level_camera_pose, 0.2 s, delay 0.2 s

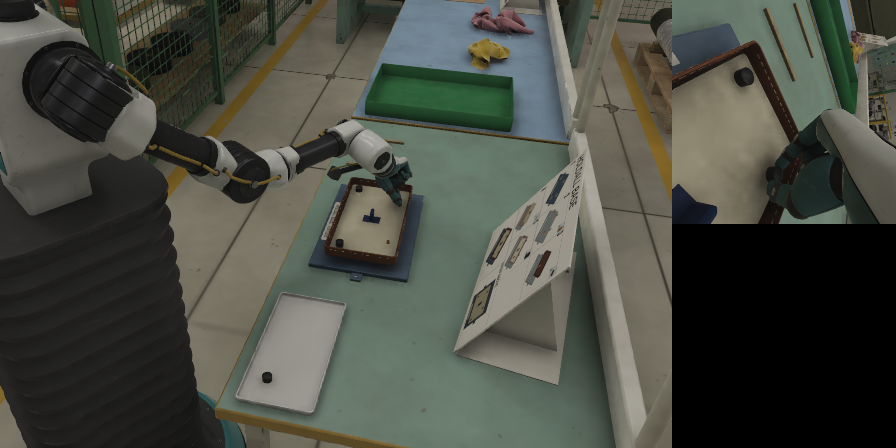R 173 835 1275, 45 89 -2, 5 0 100, 5, tips 15 32 124, 16 60 126, 6 44 68, -10 41 61, -22 40 55. Base. Camera 1687, 2 58 81, 100 -3 0
R543709569545589498505500600005t500500500i500500500m500500500r500500500l500500500 B500500500

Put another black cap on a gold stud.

R543709569545589498505500600012t500494499i499506499
